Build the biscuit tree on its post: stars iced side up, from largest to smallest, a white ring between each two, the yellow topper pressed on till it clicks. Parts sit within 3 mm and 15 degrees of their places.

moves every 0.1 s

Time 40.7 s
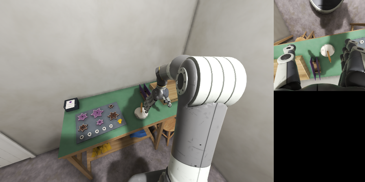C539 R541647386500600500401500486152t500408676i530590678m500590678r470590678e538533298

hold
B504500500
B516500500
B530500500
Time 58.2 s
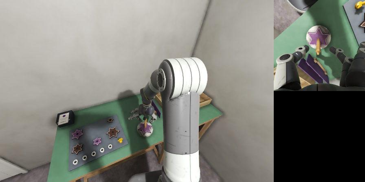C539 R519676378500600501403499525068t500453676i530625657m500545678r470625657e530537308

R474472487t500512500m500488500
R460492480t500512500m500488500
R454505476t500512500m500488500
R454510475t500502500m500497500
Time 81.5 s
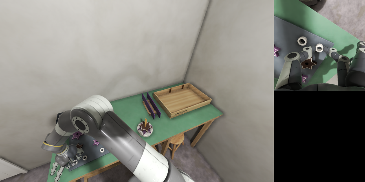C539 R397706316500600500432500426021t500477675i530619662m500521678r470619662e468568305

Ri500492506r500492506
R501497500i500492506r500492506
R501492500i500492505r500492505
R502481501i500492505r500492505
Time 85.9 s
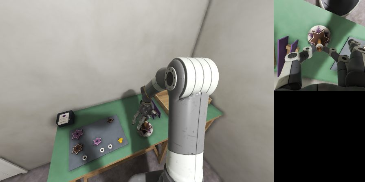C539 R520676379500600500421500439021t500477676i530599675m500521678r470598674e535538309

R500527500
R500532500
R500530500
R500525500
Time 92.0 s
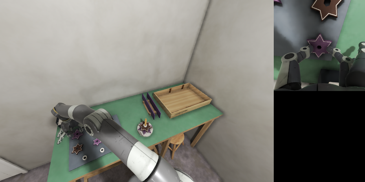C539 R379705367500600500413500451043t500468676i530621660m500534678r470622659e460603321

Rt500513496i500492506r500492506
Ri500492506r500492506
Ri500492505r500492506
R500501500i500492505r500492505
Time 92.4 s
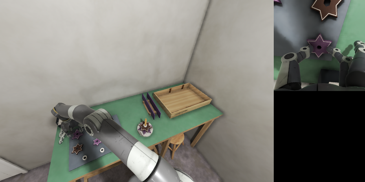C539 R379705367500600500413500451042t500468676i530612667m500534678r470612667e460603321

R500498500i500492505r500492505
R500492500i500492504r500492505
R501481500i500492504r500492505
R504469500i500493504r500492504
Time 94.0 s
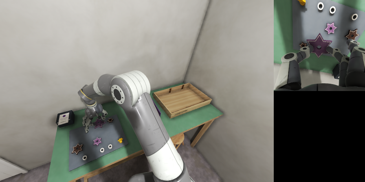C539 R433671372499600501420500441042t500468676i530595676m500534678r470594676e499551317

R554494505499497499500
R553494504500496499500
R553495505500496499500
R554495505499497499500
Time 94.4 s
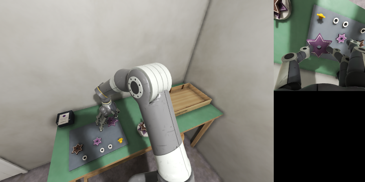C539 R457669374499600501423500436042t500468676i530595676m500534678r470594676e512544313

R554494505499497499500
R554494505500497499500
R554495505500497500500
R553495505499497500500
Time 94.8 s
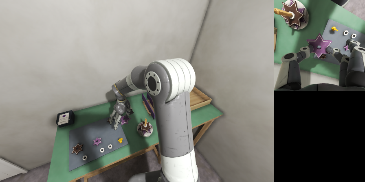C539 R481666376499600500426500432042t500468676i530595676m500534678r470594676e524538308

R554495505500497499500
R554494505500497499500
R553494505500496499500
R552495505500496499500
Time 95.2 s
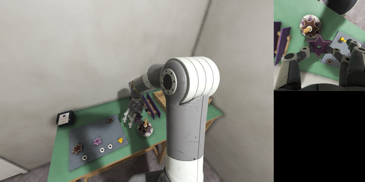C539 R505664378500600500430500428042t500468676i530595676m500534678r470594676e532535304

R545496504
R535496503499498500500
R519498502
hold
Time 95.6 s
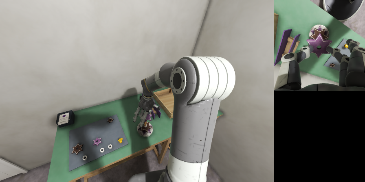C539 R520662379499600500433499426042t500468676i530595676m500534678r470594676e537534302

hold
hold
R500506499
R500511499
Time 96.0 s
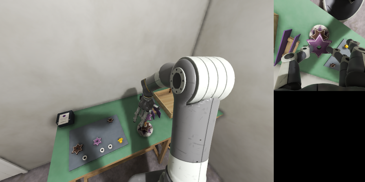C539 R520663379500600500433500426042t500468676i530595676m500534678r470594676e537535302

R499512500
R499510500
R500509499
R501509500501500500500
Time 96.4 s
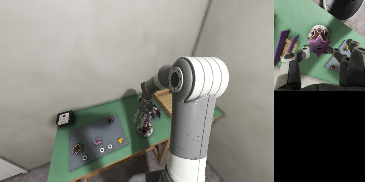C539 R520668379500600500433500426042t500468676i530595676m500534678r470594676e537536305

R500510500
R500511500
R500519500
R500528501
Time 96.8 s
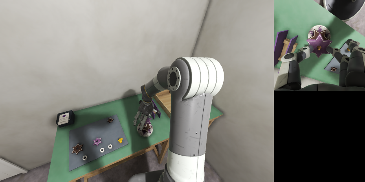C539 R520674379500600500433500426042t500468676i530595676m500534678r470594676e537538309

R500533501e495512521
R500532500
R500524500
R500513500r500501500
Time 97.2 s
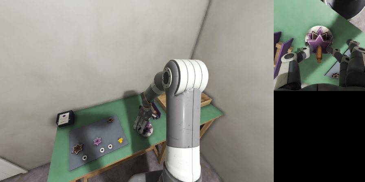C539 R520688379500600500433500426042t500468676i530595676m500534678r470594676e536543317

R500505500t500508498i500508496m500484496r500509496
R500502500t500498500i500520489m500496499r500520490
Rt500492500i500522487m500504500r500523486
Rt500490500i500520487m500506500r500522485
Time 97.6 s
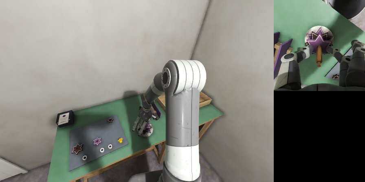C539 R520689379500600500433500426043t500467675i530611668m500534678r470611668e535543318

Rt500490500i500514489m500507500r500511491
Rt500495500m500504500r500508493
R500497500m500501500
R500483500i500503497r500502498
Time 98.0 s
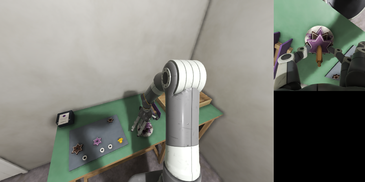C539 R520689379500600500433500426057t500458675i530622659m500540678r470624657e535543318

R500468500
R500457499
R499452499i500504496
R494453497
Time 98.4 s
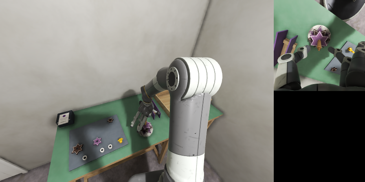C539 R520671379500600501433500426057t500458675i530622659m500539678r470624657e536536306

R486460493t500504500i500503497m500496500
R472482486t500511500m500488500
R461504479t500511500
R458516477t500503500i500502498m500495499r500499501
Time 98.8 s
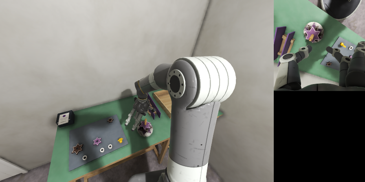C539 R509662373500600501433500426041t500466676i530622660m500531678r470624657e533533298

R458519478t500502500i500503497m500498500r500501500
R459520478t500502500m500496499r500500501
R459520477t500508498i500501499m500488497r500495504
R458519478t500501500i500504496m500499500r500499500
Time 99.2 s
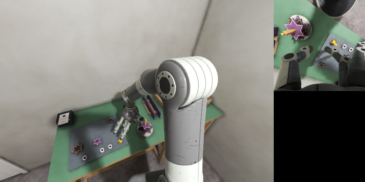C539 R490671363500600500433500426033t500469675i530620661m500525677r470624658e527534301

R459519477t500505499i500502498m500493499r500499501
R459519478t500499501i500505496m500505502r500503497
R459519478t500500501
R459519478r500504496
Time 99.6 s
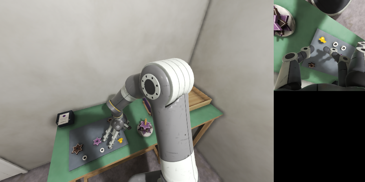C539 R472680353500600500433500426030t500471675i530621660m500525678r470621660e518538305

R459519477i500504496
R459519477
R459519478i500503497m500501500
R460520478i500504496e468515503
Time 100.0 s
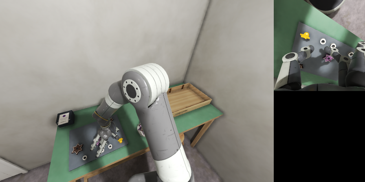C539 R455687344501600500433500426033t500470676i530621660m500527678r470624657e506543309

R462521479i500503497e468516502
R469521483e473515503
R478519489e479513503
R489511494
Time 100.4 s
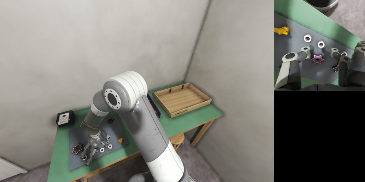C539 R440697336501600500433500426033t500470676i530621661m500527678r470624657e493550310

Ri500503497
hold
hold
R500508500i500503497
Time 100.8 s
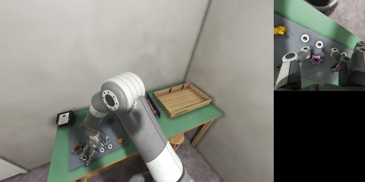C539 R438698335500600500433500426033t500470676i530619662m500527678r470624657e492550310

R501515500
R501516501i500503497
R500514500t500504500i500506494m500496500
R500510500t500507500m500493500
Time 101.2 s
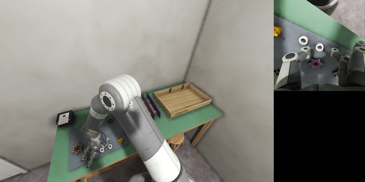C539 R438705335500600500433500426032t500471676i530618663m500527678r470624657e489554313

R500505500t500503499i500506495m500495499r500498502
Rt500502500i500506494m500498500r500501500
Rt500504500m500495500
Rm500496501
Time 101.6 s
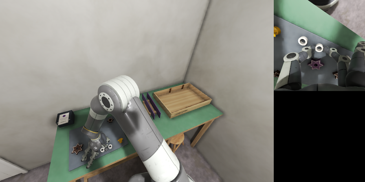C539 R438706335500600501433500426024t500474675i530621661m500522678r470625657e488555313

Rt500501500m500499500
Rt500502499i500504496m500497498r500500499
Rt500504498i500501499m500493497r500497503
Ri500497503r500493506
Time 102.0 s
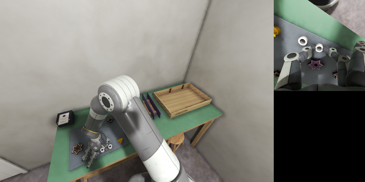C539 R438706335500600501433500426022t500476675i530618663m500521677r470620661e489555313

R500498500t500505499i500495504m500492498r500493506
R500492500i500495504m500493498r500492506
R501480500i500495504r500494505
R503469501r500496503
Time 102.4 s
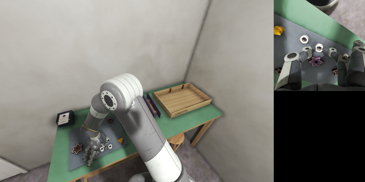C539 R439700335500600500433500426021t500476676i530612668m500520677r470612667e491552311

R509460504500502500500i500497502r500496502
R516455508499503500500
R525457514499505500500
R534463519499506499500i500498501r500495503
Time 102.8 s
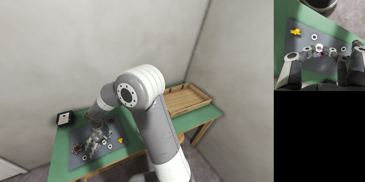C539 R447681340499600500429500430021t500476676i530610669m500520677r470608669e504542305

R540472522500507499500r500492504
R544480524500508499500i500497502
R547486525499509499500i500496502r500495503
R547490526499509500500r500496502
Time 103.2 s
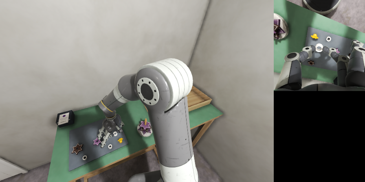C539 R467673350499600500421499439021t500476676i530605672m500520677r470600674e517536300

R547492526500509500500
R547492525500509499500i500497502
R547492525500509499500i500496502
R547492525500509499500
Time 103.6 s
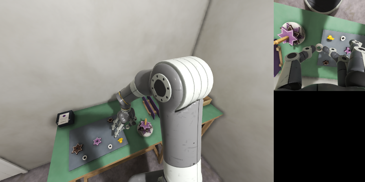C539 R488669362499600500413499451021t500476676i530601674m500520677r470597675e525534299

R547492526500509499500
R547492526500508499500i500498501
R547492525500508499500
R546493525500509500500
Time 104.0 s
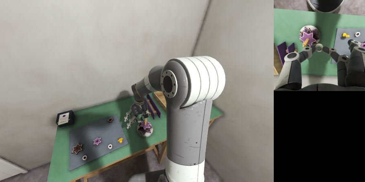C539 R509666373500600500407499463021t500476676i530599675m500520677r470597675e531534300

R540494522500508500500
R531495517501505499500
R517497509501503499500
hold
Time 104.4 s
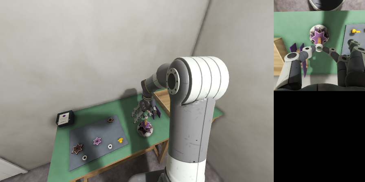C539 R520664379499600500405499469021t500476676i530598675m500520677r470597675e534534302

R500500500
hold
R500501500
R500506500e496501503
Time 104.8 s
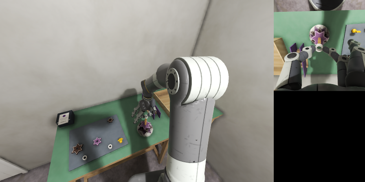C539 R520664379500600500405500469021t500476676i530598675m500520677r470597675e534534302

R499511500
R499511500
R500510500
R500510500
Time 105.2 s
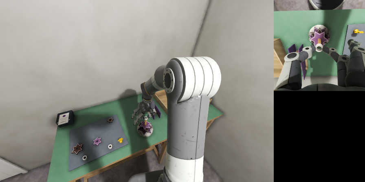C539 R520669379500600500405500470021t500476676i530598675m500520677r470597675e533536305

R500510500
R500509500
R500510500
R500516500
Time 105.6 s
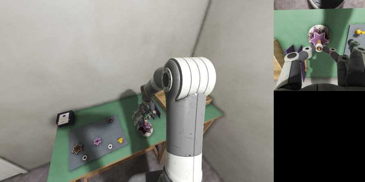C539 R520674379500600500405500470021t500476676i530598675m500520677r470597675e533537308

R500524500
R500528500
R500528500
R500520500
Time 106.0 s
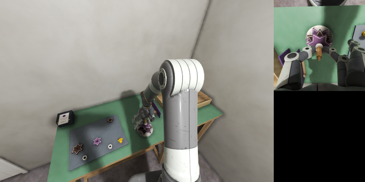C539 R520686379500600500405500469021t500476676i530598675m500520677r470597675e532541315

R500511499t500504499i500499500m500495499
R500505499t500501500i500499500m500498500
R500502500t500499500i500501500m500501500
Rt500498500i500501500m500502500
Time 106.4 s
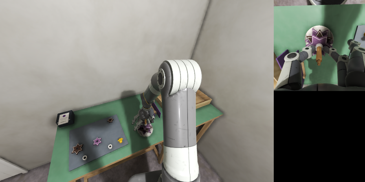C539 R520688379500600500405500470023t500475676i530599675m500522678r470597675e532543317

Rt500496500m500503500
Rm500503500
Rt500497500
R500498500t500497500
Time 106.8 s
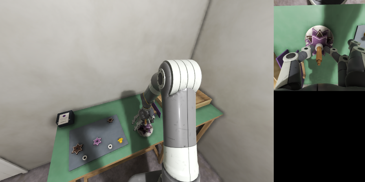C539 R520688379500600500405500469029t500472676i530599675m500524678r470597675e532543317

R500483500
R500466500t500499500i500509494m500501500r500510495
R500454499i500515491m500502500r500517490
R499451499t500501500i500516490r500516490
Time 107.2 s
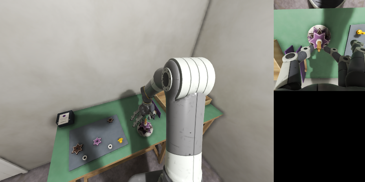C539 R520672379500600501405500469032t500470676i530609669m500526678r470608669e533537309

R490454497i500516489r500516489
R479463494t500497500i500512491m500505500r500513490
R465483489t500496500i500509493
R455502486i500505496
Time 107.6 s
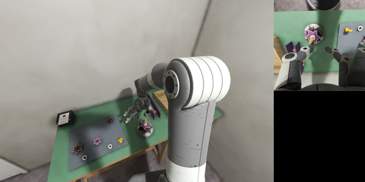C539 R508660375500600501405500470038t500468676i530623659m500530678r470621660e531533298

R452512485r500504496
R451514484499501500500
R452514484i500501499
R452514485i500502498r500503497
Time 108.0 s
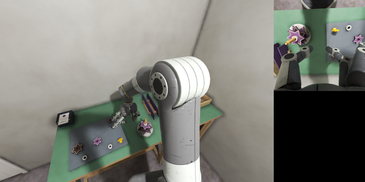C539 R487667368501600500404500471040t500467676i530623659m500531678r470621660e525535301

R452514485
R452513484
R452513484r500503497
R452514484e474510506
